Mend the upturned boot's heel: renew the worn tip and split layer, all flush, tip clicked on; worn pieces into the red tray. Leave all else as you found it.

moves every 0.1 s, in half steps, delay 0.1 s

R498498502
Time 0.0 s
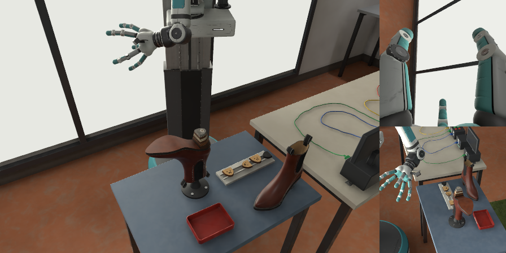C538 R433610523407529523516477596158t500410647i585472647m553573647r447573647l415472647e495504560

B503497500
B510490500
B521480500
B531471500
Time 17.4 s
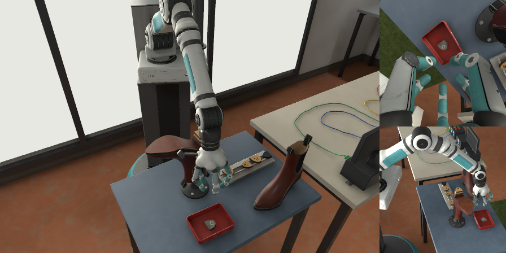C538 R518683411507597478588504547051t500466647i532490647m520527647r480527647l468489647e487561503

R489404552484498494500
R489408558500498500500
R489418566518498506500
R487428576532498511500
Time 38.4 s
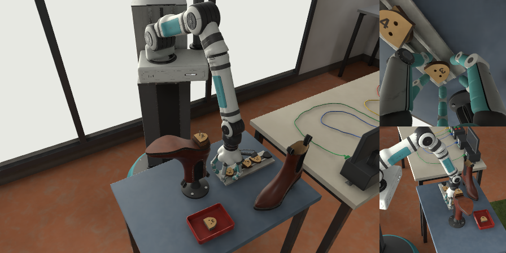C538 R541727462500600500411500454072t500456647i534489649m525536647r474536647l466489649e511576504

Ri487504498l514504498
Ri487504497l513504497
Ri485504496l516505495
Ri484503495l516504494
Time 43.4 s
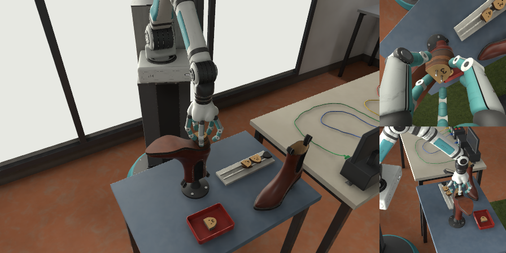C538 R512663449501600501549500413077t500453647i529493650m527538647r473538647l470493650e481540526

Rt500499500i504497498r499501500l497496498
R498488502t500505500i501498498m497496500r503496500l499498498
R498468502t500508500m495493500r505493500
R518456508496492498500t500511500m493490500r507491500
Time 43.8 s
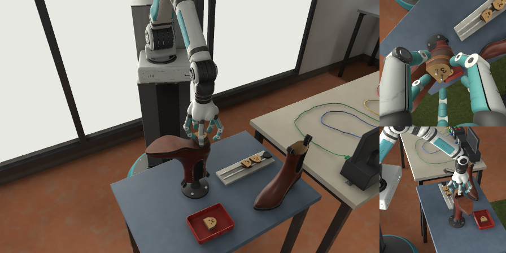C538 R512661449501600501549500413078t500453647i533490647m527538647r473538647l468490647e481540526

R550456521490478496500t500511500m494491500r506491500
R577472533482462494500t500509497i488504495m492489496r507489496l512504495
R591498540472452489500t500501500i500499500m499499500r500499500l500499500
R587526542466446487500t500501500m499499500r501499500
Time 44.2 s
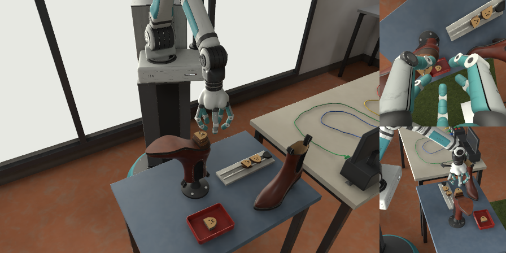C538 R524655454506599491565490425051t500466645i528491645m519526646r480527645l472491645e482536534

R575548539464442489500t500508498i492502497m493491496r507491497l508502497
R563564535464438493500t500520491i475508486m483477486r517477487l525508486
R553576533468436499500t500500501i503499501m501501501r499501501l497499501
R547582531476436506500r494508504
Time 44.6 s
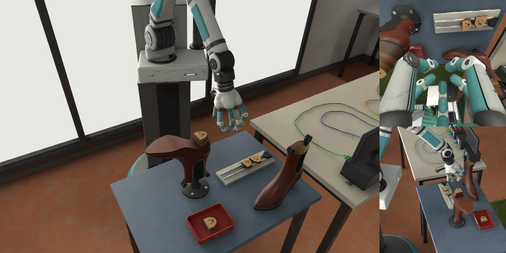C538 R541666461520594472589471465023t500477641i515495639m510514639r489515640l484495640e486535539

R545586529488436514500
R543588527498436522500
R544586525505438528500
R543584527513440530500l499500500
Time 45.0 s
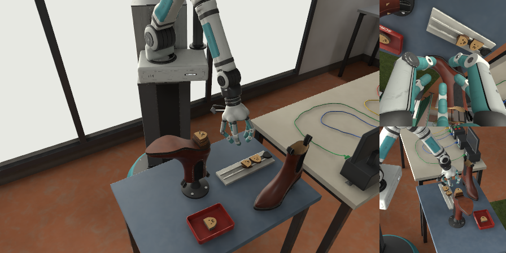C538 R551685467521595476597482513050t500466647i531490647m519526647r480527646l468489647e496542531

R545586527519440530500
R544588525519444528500
R542588523518452524500
R534576521514464516500
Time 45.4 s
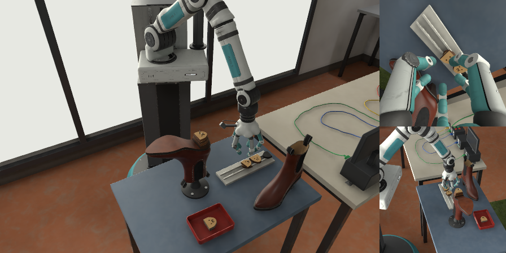C538 R560704473505600495586498552051t500466647i532489647m520527647r480527646l468490647e512558521

R520556512508476506500
R506532506502488500500
hold
hold
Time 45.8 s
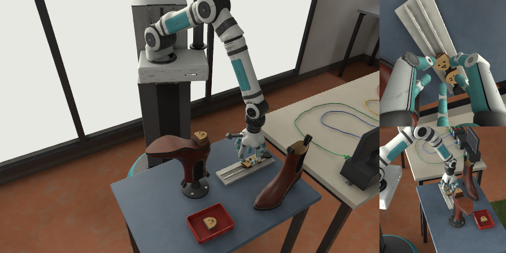C538 R564715475500600500577500564051t500466647i532489647m520527647r480527646l468490647e520570517

R498496502500500500500
R498498502
hold
R498508500
R498528500
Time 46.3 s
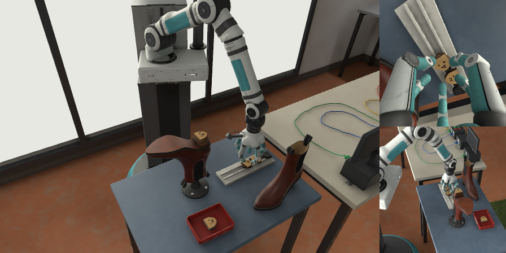C538 R564715475500600500577500564051t500466647i532489647m520527647r480527646l468490647e520570517

R500540502
R500538502
R498526502
hold
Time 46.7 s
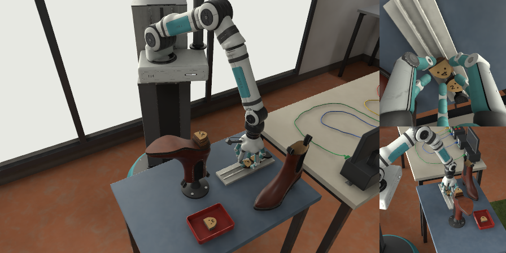C538 R565723475500600500577500564051t500466647i532489647m520527647r480527646l468490647e522575515

R498500502
hold
hold
Ri491503501l509503501
hold
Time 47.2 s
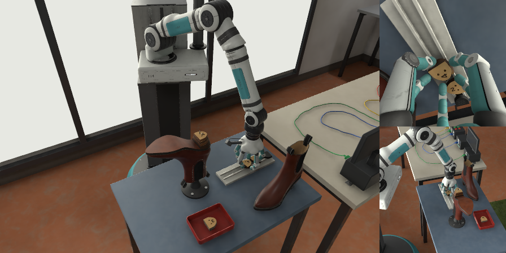C538 R564724475500600500577500564051t500466647i532489647m520527647r480527646l468490647e523577514

Ri490503501l510503501
Ri488504498l512504499
Ri487504498l512503498
Ri485504496l515503496
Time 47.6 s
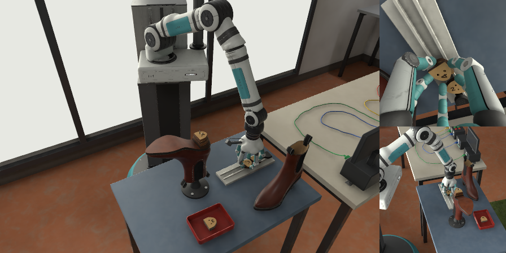C538 R565724475500600500577500564051t500466647i526492650m520527647r480527646l474493650e523576514

hold
hold
Ri486502495
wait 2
R498486502
R496468502
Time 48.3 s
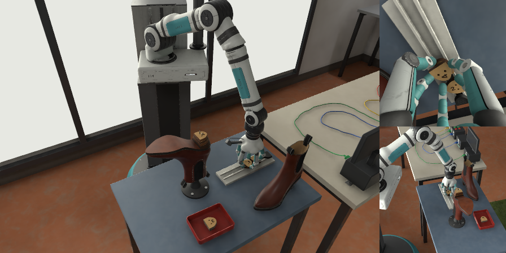C538 R564724475500600500577500564051t500466647i526493651m520527647r480527646l474493651e523576514

R492448500498500498500
R484434496496500496500
R472418489490502490500
R460408485484504486500
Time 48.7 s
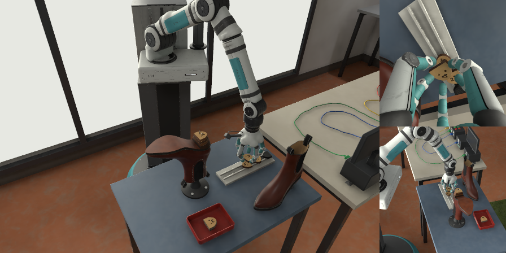C538 R562712474503600498577500564051t500466647i526494651m520527647r480527646l474493651e519568517

R456404483478504482500
R454404483474504480500
R456402483474506480500
R456402483478508482500
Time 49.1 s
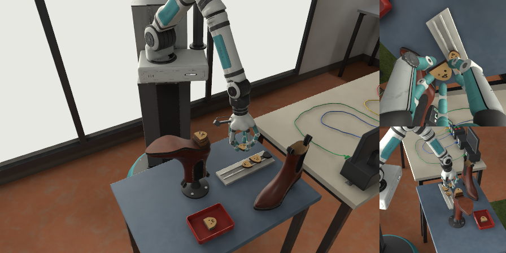C538 R554691470517597481579499562051t500466647i526494651m520527647r480527646l474493651e505550525

R458402481484508486500
R456404479490508494500
R454406477500508502500
R450408475510508510500
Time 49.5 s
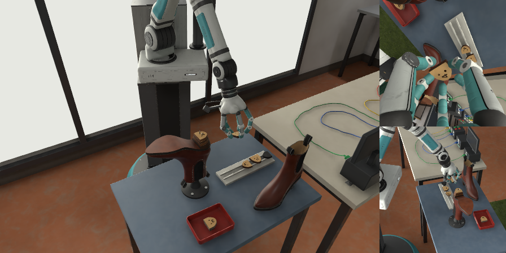C538 R545671465523593470582498557051t500466647i526494651m520527647r480527646l474493651e491537536

R441414471520508516500
R431424467526508520500
R419442462528506521500
R411462462528504519500
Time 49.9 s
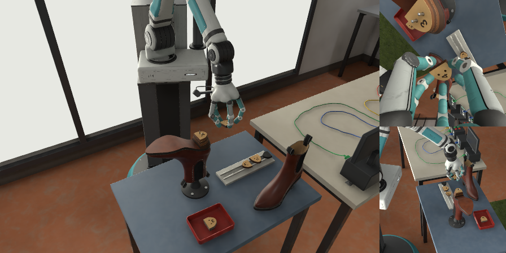C538 R532653458511598483585500552051t500466647i526494651m520527647r480527646l474493651e482533541

R411488464526504514500
R417506468520502510500
R440518477510502506500
R464520487504502504500
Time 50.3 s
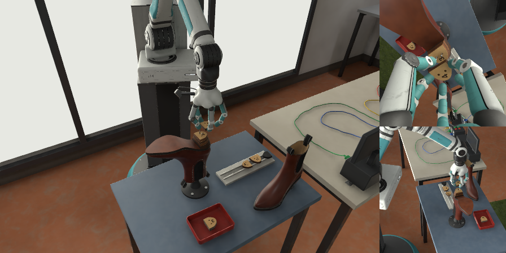C538 R514652451501600499586499550051t500466647i526494651m520527647r480527646l474493651e480536534

R484514498
hold
hold
hold
R498510502500498498500
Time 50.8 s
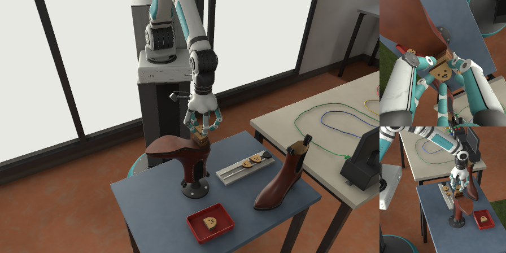C538 R511655450500600500587500550051t500466647i526494651m520527647r480527646l474493651e480537531

R496520502500496496500
R496524502
R498522502
R498514504
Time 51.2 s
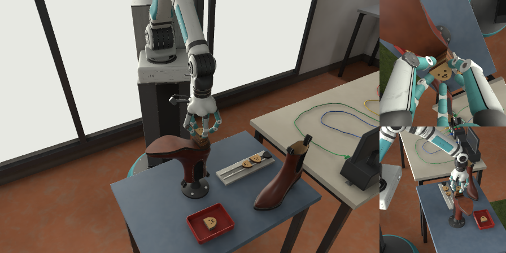C538 R511658450502600500586498551051t500466647i526494651m520527647r480527646l474493651e480538529

hold
R498498502
hold
Ri489501496l511501496
Ri496500499l504500499
Ri501500500l499500500
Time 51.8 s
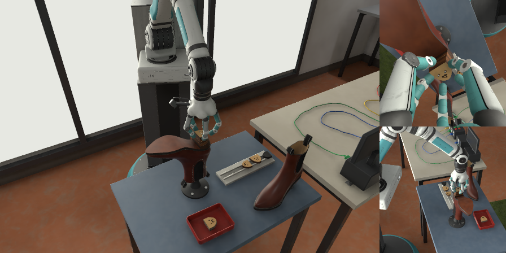C538 R511660450502600500586499551051t500466647i527494651m520527647r480527646l473493651e480539528

Rt500499500m501501500r499501500
Rt500498500l499500500
Ri501499500m501502500r499502500l499499500
Rt500496500i503499499m502503500r498503500l497499499
Rt500498500i503498499l497498499
Rt500499500i502499499m501501500r499501500l498499499
R498488502t500502500i500499498m499499500r501499500l500499498
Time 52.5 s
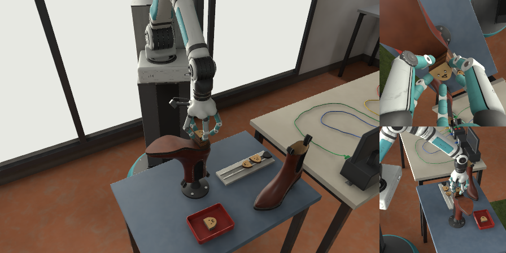C538 R511660450502600500586499551058t500462647i530493650m522530647r478530647l471493650e480539528

R500470504500504500500t500503500i500498498m498498500l500499498
R518460514498516498500t500503500i502498498r502498500l498498498
R547464533494534496500i503497498r501498500l496498498
R569476545488550492500l497498499
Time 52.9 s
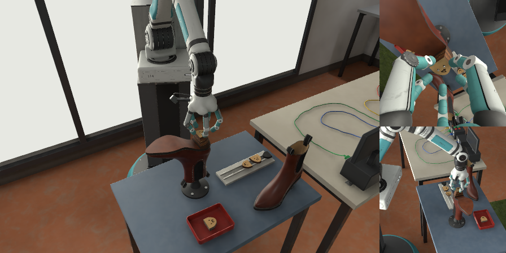C538 R512656451502600500588498547055t500465647i530491648m520528647r479529647l470491648e480537531

R575494549486558488500
R571510547486562482500i501500500
R565522541488564478500
R559528537491564474500
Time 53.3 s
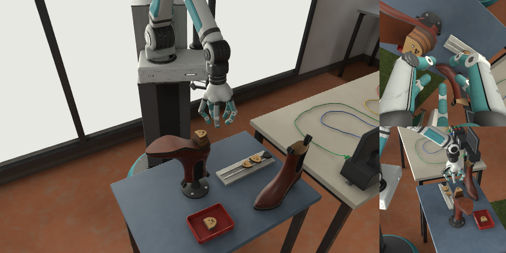C538 R528654461508599488599493508053t500466647i532489647m520528647r480528646l468489647e481533541

R555532533493562472500
R551536531497562472500
R547540529503564470500
R546542525507564470500
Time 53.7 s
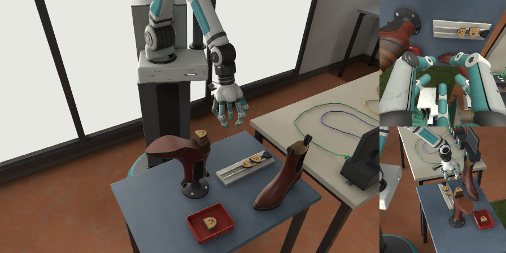C538 R541661467518595476589474463053t500466647i533490647m520528647r480528646l468489647e484533543

R544544523510562474500
R542546523514562476500
R542546523516562476500
R542546521518562478500
